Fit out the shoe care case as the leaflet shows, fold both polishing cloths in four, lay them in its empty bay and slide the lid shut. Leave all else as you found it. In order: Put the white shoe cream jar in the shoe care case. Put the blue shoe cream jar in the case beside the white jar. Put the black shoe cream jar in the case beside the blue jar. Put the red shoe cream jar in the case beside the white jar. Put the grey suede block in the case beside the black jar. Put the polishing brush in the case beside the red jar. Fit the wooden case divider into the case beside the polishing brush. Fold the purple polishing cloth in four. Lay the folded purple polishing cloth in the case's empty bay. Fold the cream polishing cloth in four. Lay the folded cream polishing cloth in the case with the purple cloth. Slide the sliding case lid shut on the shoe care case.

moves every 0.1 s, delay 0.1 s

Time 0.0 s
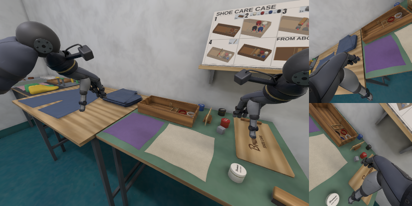C525 R574563332500600500522500598096t515488623i521606624m504606625r487607622l472604602e623551260 L442550350500600500478500402096t515512623i521394624m504394625r487393622l472396602e380547291 E513524

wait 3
R500501500e502497499 L500501500e498497498
Re503495498 Le496495497
Re503494497 Le496493497
Re503493497 Le496493497
Re503492497 Le495491496
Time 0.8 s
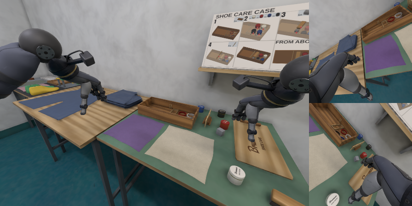C525 R574566332500600500522500598096t515488623i521606624m504606625r487607622l472604602e624553260 L442554350500600500478500402096t515512623i521394624m504394625r487393622l472396602e379549290 E513524

Re504491497 Le494490495
Re504490496 Le494489495
Re504489496 Le494488495
Re504488496 Le494487494
Re503488496 Le495486494
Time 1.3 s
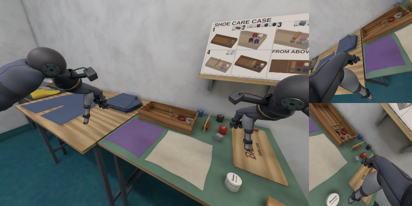C525 R574576332500600500522500598096t515488623i521606624m504606625r487607622l472604602e625558258 L442564350500600500478500402096t515512623i521394624m504394625r487393622l472396602e376553288 E513524

Re503490497 Le496488495
Re503490497 Le496488496
Re503487497 Le496486495
Re503487496 Le496485494
Re502489497 Le496487495
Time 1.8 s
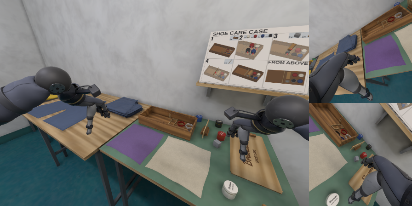C525 R574588332500600500522500598096t515488623i521606624m504606625r487607622l472604602e627562256 L442575350500600500478500402096t515512623i521394624m504394625r487393622l472396602e374557285 E513524

Re502490497 L500499500e497488496
Re501491498 Le497489497
hold
R500498500e501494499 Le499493498
Re501496499 L500499499
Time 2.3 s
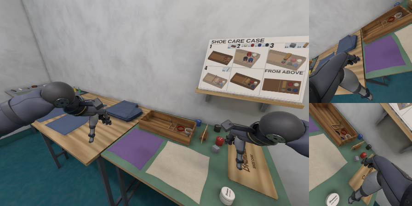C525 R574596332500600500522500598096t515488623i521606624m504606625r487607622l472604602e628567255 L442584350500600500478500402096t515512623i521394624m504394625r487393622l472396602e372560283 E513524

hold
hold
R500500500
hold
hold
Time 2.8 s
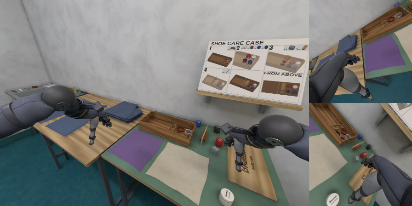C525 R574599332500600500522500598096t515488623i521606624m504606625r487607622l472604602e628568255 L442586350500600500478500402096t515512623i521394624m504394625r487393622l472396602e372560282 E513524

hold
L500500500 E490505
E465518
E435534
E415544
E417544
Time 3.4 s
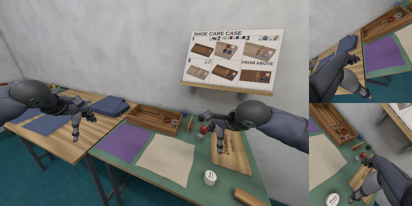C530 R556596342500600500506500600096t515488623i521606624m504606625r487607622l472604602e622566275 L423584339500600500494500400096t515512623i521394624m504394625r487393622l472396602e364558261 E503529

E440532
hold
hold
hold
hold
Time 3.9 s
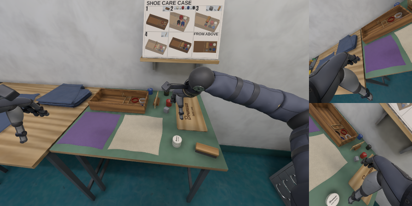C538 R524593353500600500480500598096t515488623i521606624m504606625r487607622l472604602e605562305 L396580316500600500520500402096t515512623i521394624m504394625r487393622l472396602e360555226 E489537

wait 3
B502500505
B507500514
B512500527
R498501502 L498501501 B518501539
B523501549
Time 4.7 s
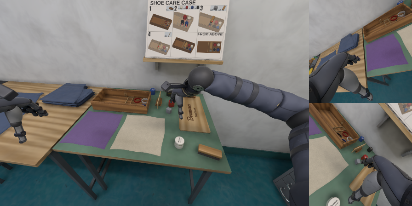C538 R524593353500600500480500598096t515488623i521606624m504606625r487607622l472604602e604562306 L396580316500600500520500402096t515512623i521394624m504394625r487393622l472396602e359555226 E488537

B527501557
R499500500 L499500500 B530502565
B533502573
R498499500 B536503576
B537503578
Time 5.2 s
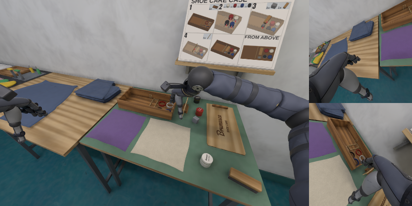C538 R523593353500600500480500598096t515488623i521606624m504606625r487607622l472604602e604562306 L395580316500600500520500402096t515512623i521394624m504394625r487393622l472396602e359555225 E488537

B537503579
B536503576
B535503574
B532502569
B529502562
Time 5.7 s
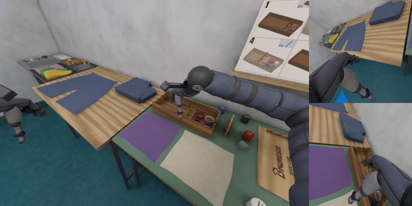C538 R523593353500600500480500598096t515488623i521606624m504606625r487607622l472604602e604562306 L396580316500600500520500402096t515512623i521394624m504394625r487393622l472396602e360555225 E489537

B525502554
B521501545
B516501532
R502500499 B511501522
L502499500 B505501511
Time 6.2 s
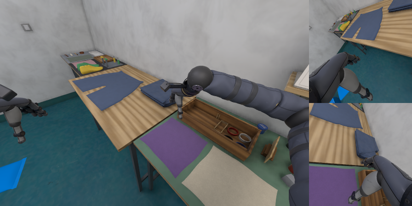C538 R523593353500600500480500598096t515488623i521606624m504606625r487607622l472604602e605562306 L396580316500600500520500402096t515512623i521394624m504394625r487393622l472396602e360555225 E489537

R502499498 L502499500 B501501499
R502499498 B500501489
B501501479
L501500501 B502501469
R501501501 B503500459
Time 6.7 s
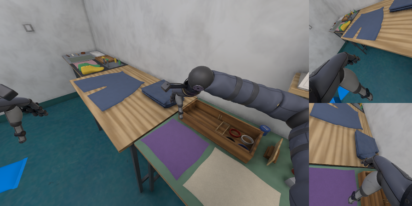C538 R524593353500600500480500598096t515488623i521606624m504606625r487607622l472604602e605562306 L396580316500600500520500402096t515512623i521394624m504394625r487393622l472396602e360555226 E489537

L501500501 B504500451
B504500443
R501500500 L501500501 B504500436
B505500430
R501500500 B506500425
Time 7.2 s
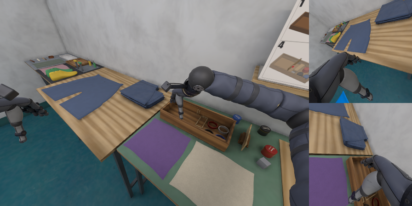C538 R524593353500600500480500598096t515488623i521606624m504606625r487607622l472604602e605562305 L396580316500600500520500402096t515512623i521394624m504394625r487393622l472396602e360555226 E489537

R501500500 L501499500 B506500421
B506500418
B506500416
B506500415
B506500416
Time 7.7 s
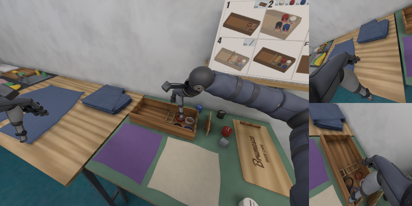C538 R524593353500600500480500598096t515488623i521606624m504606625r487607622l472604602e605562305 L396580316500600500520500402096t515512623i521394624m504394625r487393622l472396602e360555226 E489537

L500500500 B507500419
B506500422
B506500426
B505500431
B505500438
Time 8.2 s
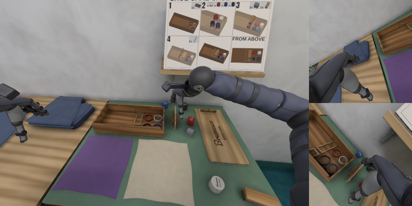C538 R524593353500600500480500598096t515488623i521606624m504606625r487607622l472604602e605562305 L396580317500600500520500402096t515512623i521394624m504394625r487393622l472396602e360555226 E489537

B504501446
L499500499 B504501455
B503501463
R499499500 B502501473
L500500499 B502501483
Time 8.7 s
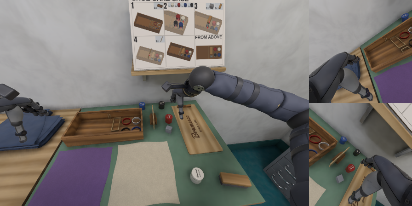C538 R524593353500600500480500598096t515488623i521606624m504606625r487607622l472604602e605562305 L396580316500600500520500402096t515512623i521394624m504394625r487393622l472396602e360555226 E489537

R498499499 L499500498 B501501493
hold
R499500500
R500500500
hold
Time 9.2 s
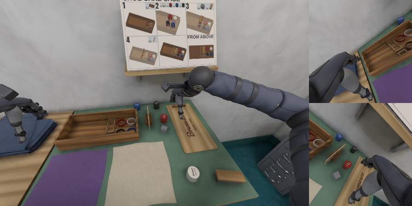C538 R524593353500600500480500598096t515488623i521606624m504606625r487607622l472604602e605562305 L396580316500600500520500402096t515512623i521394624m504394625r487393622l472396602e360555226 E489537

hold
hold
hold
B500500500
Li498500500m500512501r500507501l500501500
Li496500500m500543488r500533498l502518507
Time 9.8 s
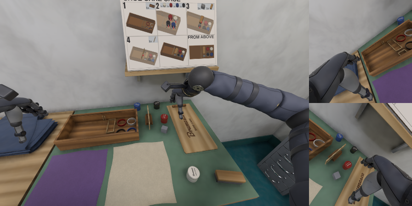C538 R524593353500600500480500598096t515488623i521606624m504606625r487607622l472604602e605562305 L396580316500600500520500402096t515512623i521394624m504394625r487393622l472396602e360555226 E489537

Li495500500m501558464r502561474l505549500
Lm502543455r502554453l507562474
Li498500500m502519466r504530452l505543455
Lr502507474l503514462
Lm500502493r500501492l501500480
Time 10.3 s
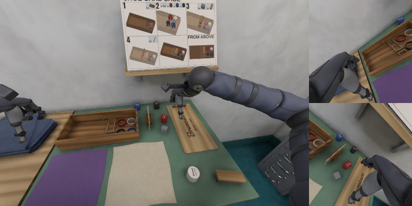C538 R524593353500600500480500598096t515488623i521606624m504606625r487607622l472604602e605562305 L396580316500600500520500402072t515512623i516396624m506455582r490459579l478461580e360555226 E489537

Lm500501495r500500495
R500502504t500507501i500493501m500492500r500493500l500495503 L507502500500501500500t500493501i500507501m500500497r500499495l501500496
R498506513t500512501i500488501m500488500r500488500l500491505 L521505501501504500500t500488501i500511501
R496511522t500512501i500487501m500488500r500488500l500491504 L536510502501507500500t500487501i500513501
R495516531t500504501i500499500m500499500r500494500 L549514502501510500500t500494500i500507500
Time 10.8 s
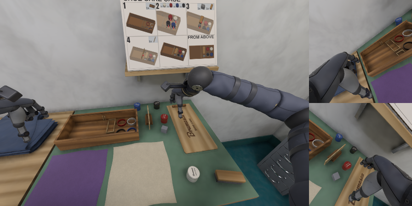C538 R524594356500600500480500598089t515495624i521598626m504599625r488600622l472600605e604563306 L400581316500600500518500402062t515505624i515402625m506457574r490460566l479461560e360555228 E489537

R495517533t500515501i500494501m500497500r500495500l501496502 L557516502501511499500
R496514528t500502500i500501500m500499500 L560516502502512499500t500493501i500507501m500500499r500500499e508494533
R497509519t500513500i500493500m500495500 L560516502502512499500t500497500i500501500m500500499r499500500
R499504509t501523498i500487500m500492500 L560515502502511499500m500501500
Rt500496499i500501499m500498500 L560516502502511499500m500500501
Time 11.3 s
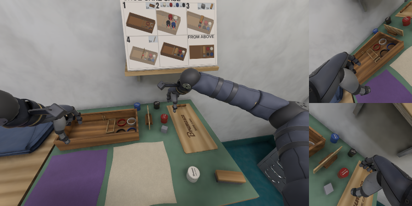C538 R521601370500600500480500598070t515507625i521591626m504593625r488591622l473592608e598566310 L429589317501600503498503400046t515495625i516412626m506456574r490460566l479461559e363553243 E489537

Ri500504499 L560516502502512499500e521498546
Rm500502500 L559516500502512499500e526499546
L559516497502512499500r501500500e529502545
L559516493502511499500e532504544
L558516489501511499500e535505542
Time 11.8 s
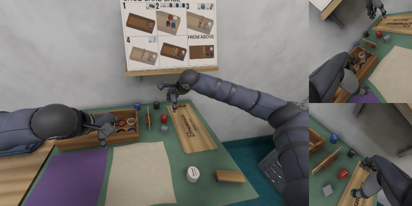C538 R521602371500600500480500598072t515504624i521590625m504590625r488591622l473592608e598567310 L461598318503600506476506403048t515496624i515410625m506456575r490460566l479461559e375553267 E489537

L557515485501512499500e538506539
L557514483502512499500e541508537
L557515482502512499500e546510535
L557515483502511499500e549511532
L557515483502511499500e551511528
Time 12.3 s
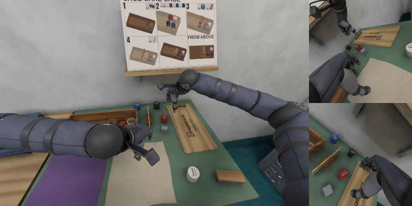C538 R521602370500600500480500598072t515503624i521590625m504590625r488591622l473592608e598567310 L492607310505600508456509410048t515496624i515410625m506456575r491460566l479461559e397556289 E489537

L557515482502512499500e553510523
Re500499500 L557514482502512499500
L556514482502511499500
L552513484502510499500e548519510
L543512486501509499500e539532504
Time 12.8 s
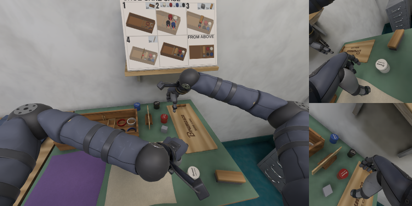C538 R521601371500600500480500598072t515503624i521590625m504590625r488591622l473592608e598566310 L522614301508599510439513422048t515496624i515410625m506456575r491460566l479461559e426561300 E489537

L530507491501506499500e525530501
L513503496e512519499
Le503508499
hold
hold
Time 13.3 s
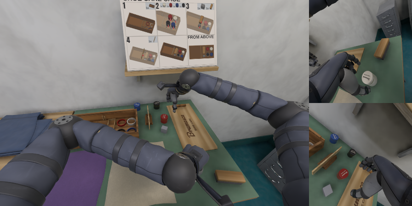C538 R521602370500600500480500598072t515503624i521590625m504590625r488591622l473592608e598566310 L536618297509599510432514428048t515496624i515410625m506456575r491460566l479461559e438572301 E489537

L499511501500501500500e496514498
L498521503t500496500i500505500e494529495
L498525503t500495500i500506500e494535493
L499522501t500495500i500506500e495533492
L500514500t500495500i500504500e497522494
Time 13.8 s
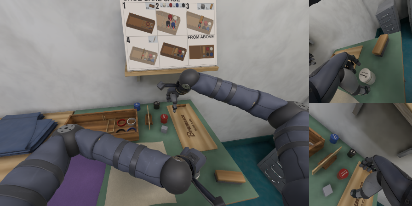C538 R521602370500600500480500598072t515503624i521590625m504590625r488591622l473592608e598566310 L535624298509599510431514429043t515493624i516414625m506456575r491460566l479461559e436582300 E489537

L500505500500500500500i500505500m500500499
Li500501500
Lt500497500i500504500
Lt500498500
Lt500490500i500505500
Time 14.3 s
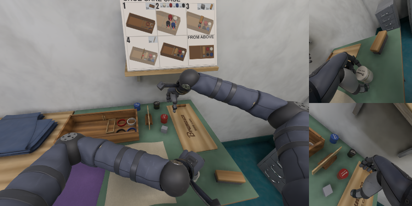C538 R521602370500600500480500598072t515503624i521590625m504590625r488591622l473592608e598566310 L535628298510599510431514429035t515487624i516420625m506456574r491460566l479461559e435587298 E489537

Li500505500
Lt500496500i500505500
Lt500502500i500501500
Lt500496499i500504499
Lt501489498i501509498m500500497r500500497l500500498
Lt501486498i501513498
Li501513498m500500497l501500497
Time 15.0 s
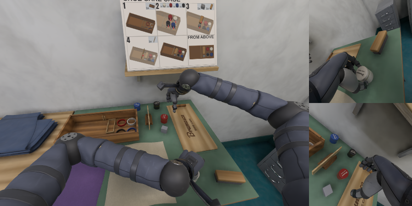C538 R521602370500600500480500598072t515503624i521590625m504590625r488591622l473592608e598566310 L535628298509599510431514429025t515480624i516426625m506456572r491460565l479461558e435587298 E489537

Lt500486498i501514498m500500497r499500497
Lm500500497l501500498
Lm500500497r500500497l500500498
L499498500t501486497m500500497r500500497l500500498
L495489505500499500500e495506498
L488480512500498500500m500500497r500499497l500499498e489505497
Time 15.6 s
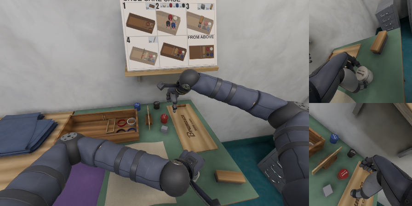C538 R521602370500600500480500598072t515503624i521590625m504590625r488591622l473592608e598566310 L535628298510599510431514429024t515480624i515426625m506456567r490460560l479461554e435587298 E489537

L475481525500495500500e476499497
L464485537500492500500e464491497
L458488543500491500500m500499498r500499499l500499499e459488495
L457488544500491500500e460488493
L457488543500491500500e464489491
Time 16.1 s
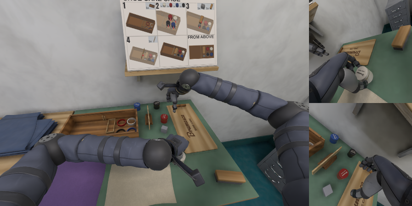C538 R521602370500600500480500598072t515503624i521590625m504590625r488591622l473592608e598566310 L521619312509599511439514422024t515480624i515426625m506456564r490459557l479459552e421586296 E489537

L457489543500491500500r499499499l500499499e467489490
L457489543500491500500e471489490
L457489544500491500500e474489490
L458489544500491500500
L458488543500491501500
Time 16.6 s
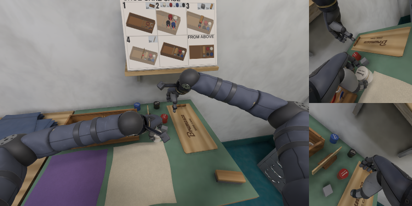C538 R521601370500600500480500598072t515503624i521590625m504590625r488591622l473592608e598566310 L498614336507599512453513413024t515480624i515426625m506455563r490458556l478458551e404580291 E489537

L458489543500491501500
L457489543500491500500
L457489543500490500500
L459490541501491500500e494490498
L467499534501493500500e497495499
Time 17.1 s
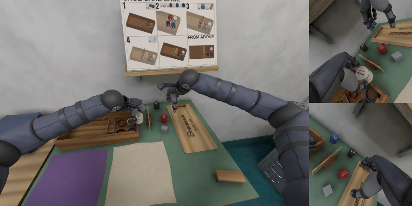C538 R521602370500600500480500598072t515503624i521590625m504590625r488591622l473592608e598566310 L475608359504599512468512406024t515480624i515426625m506455563r490458556l478458551e397576288 E489537

L476511525500495500500e499502499
L487522514500497500500
L495528506
L499530501
L500527499
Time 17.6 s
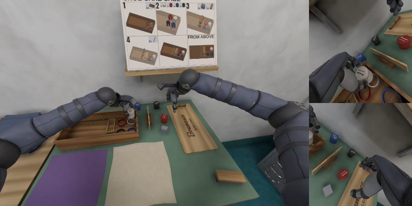C538 R521601370500600500480500598072t515503624i521590625m504590625r488591622l473592608e598566310 L464615371504599512476513404024t515480624i515426625m506455563r490458556l478458551e397577287 E489537

L500516499
L500505499
hold
hold
L500500500
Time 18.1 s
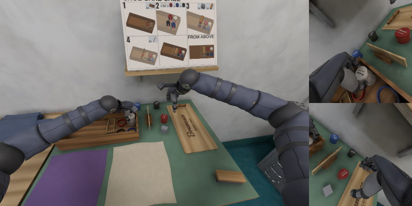C538 R521601370500600500480500598072t515503624i521590625m504590625r488591622l473592608e598566310 L464622371504599512476513404024t515480624i515426625m506455563r490458556l478458551e397582286 E489537

L499500501
L498501501
L498502501
L499503500
L500504500
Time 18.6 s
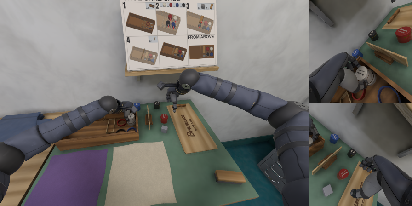C538 R521601370500600500480500598072t515503624i521590625m504590625r488591622l473592608e598566310 L463623371503599512476513404024t515480624i515426625m506455563r490458556l478458551e397582286 E489537

L500504500
L500505500
L500504500
L500504499
L500504499
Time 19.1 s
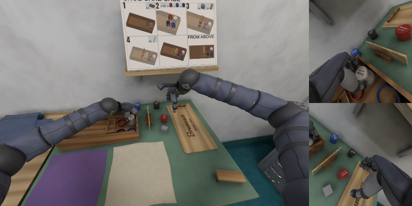C538 R521601370500600500480500598072t515503624i521590625m504590625r488591622l473592608e598566310 L463625371504599512476513404024t515480624i515426625m506455563r490458556l478458551e397583286 E489537

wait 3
Lt501493499i501507499
L500501500t500499500i500500501
Lt500502500i500498500
Lt500503500i500498500
Lt500504500i500497500
hold
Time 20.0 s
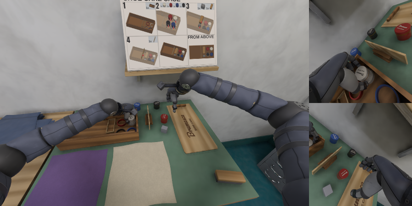C538 R521601370500600500480500598072t515503624i521590625m504590625r488591622l473592608e598566310 L463626371503599512476513404028t515482624i515423626m506455563r490458556l478458551e397584285 E489537

Li500499500m500501504r500501502l500501501
Lm500501506r500502506l501502505
L500491500m500500506l500501503
L500475500m500500506l501501505
L500460506500496497500m500500505r500500502l501501504e500481505
L501453515501490492500m500500504r500500502e505480508
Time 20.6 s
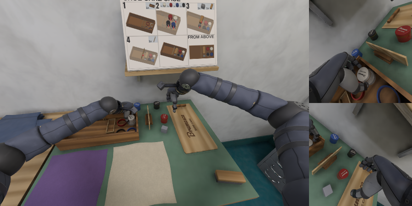C538 R521601370500600500480500598072t515503624i521590625m504590625r488591622l473592608e598566310 L463622371504599512476513404031t515485624i515422626m506456570r490460562l478460555e397582286 E489537

L503465530503485487500t500508500i500492500r500500502l500500502e514491511
L505489545504481483500t500512500i500488500r500500502l500500501e525505514
L506509554504479481500m500500501r500500502l500500501e534513516
L507516556504479481500e540513516
L506520545504483485500
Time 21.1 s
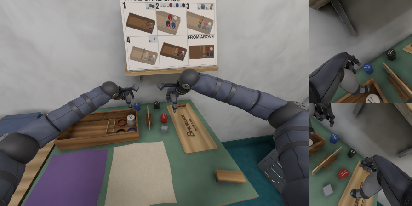C538 R521601370500600500480500598072t515503624i521590625m504590625r488591622l473592608e598566310 L466609389523595520507519402046t515495624i515411626m506456574r490460565l478461559e406579292 E489537

L504524529503489491500
L501522514502494495500
L500512505
hold
L500500500
